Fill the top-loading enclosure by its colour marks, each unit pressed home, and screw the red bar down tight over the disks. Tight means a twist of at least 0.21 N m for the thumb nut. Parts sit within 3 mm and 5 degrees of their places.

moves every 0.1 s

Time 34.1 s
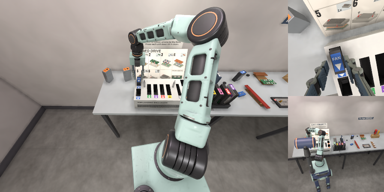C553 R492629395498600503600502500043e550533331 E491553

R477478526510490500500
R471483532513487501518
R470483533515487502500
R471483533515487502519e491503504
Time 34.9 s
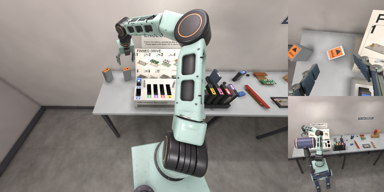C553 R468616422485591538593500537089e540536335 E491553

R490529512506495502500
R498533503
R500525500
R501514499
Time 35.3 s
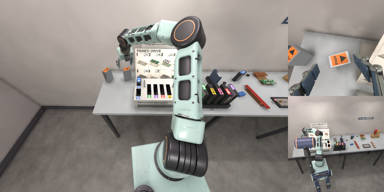C553 R465627425481589542591500541089e539540338 E491553

R500506499
hold
hold
hold
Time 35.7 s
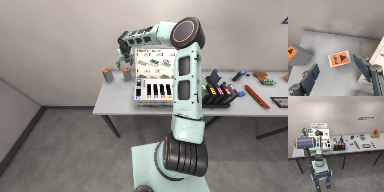C553 R465629425481589542591500541089e539540338 E491553

R503510504
R505519507
R503522507
R499520505
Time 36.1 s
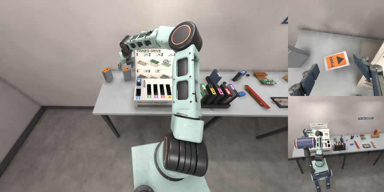C553 R466636427481589542591500541089e539544340 E491553

R498518504e499513507
R499516503e499511506
R500509502
hold
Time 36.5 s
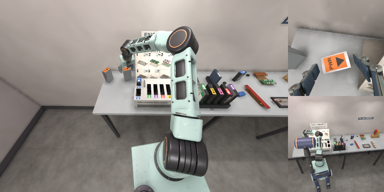C553 R466642429482589542591500541089e538548343 E491553

hold
R500499500500500500460
R500500500500500500460
R500500500500500500460
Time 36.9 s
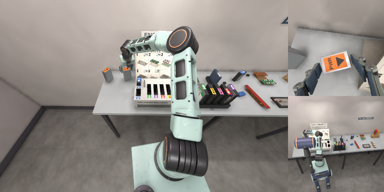C553 R466642428482589542591500541072e538548343 E491553

R500500500500500500460
R500500500500500500460
R500500500500500500490
R500500500500500500490
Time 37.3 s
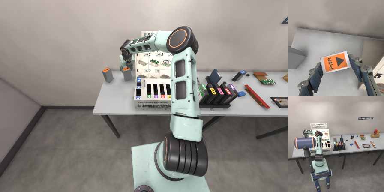C553 R466642428482589542591500541065e538548343 E491553

R500500500500500500490
hold
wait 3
R500487500
R500473500
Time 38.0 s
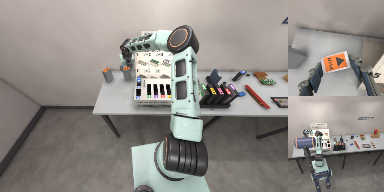C553 R466638428482589541591500541065e539547342 E491553

R500457500
R500448500
R500443500
R500445500
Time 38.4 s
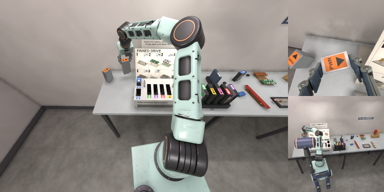C553 R466616428482589541591500541065e539540338 E491553

R500444501e500487491
R501445499
R506446496
R512449491501502500500
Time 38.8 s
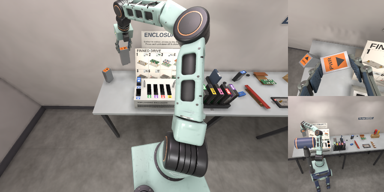C553 R468593427482589541591500541065e539533333 E491553

R524460483501511500500
R534472475500520499500
R540486470500524499500
R543497468500524499500
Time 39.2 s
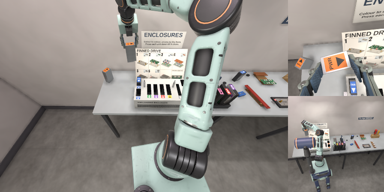C553 R483583416495589545599499513065e543520320 E491553

R545503467500524499500e508474463
R545503467499523498500
R545503468499523498500
R546504470499524499500
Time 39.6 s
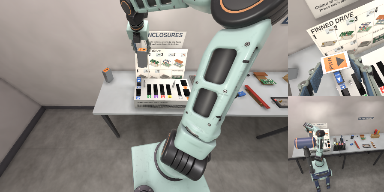C553 R503585402512589544597498477065e545509303 E491553

R548503473499525499500
R549503477499525498500
R550504480499526498500
R552504484499527499500
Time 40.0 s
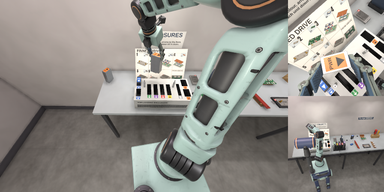C553 R525587392529589534581496441065e543505292 E491553

R553504489499527499500
R554504493499527499500
R553504499499527499500e514508517
R553504503499527499500
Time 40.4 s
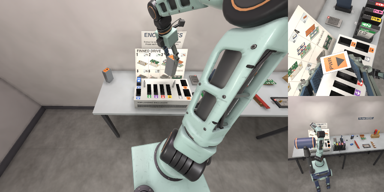C553 R548590390541590518550494414065e546506295 E491553

R554505505499528499500
R552506506499528499500
R546512506499528499500
R540519505499526499500
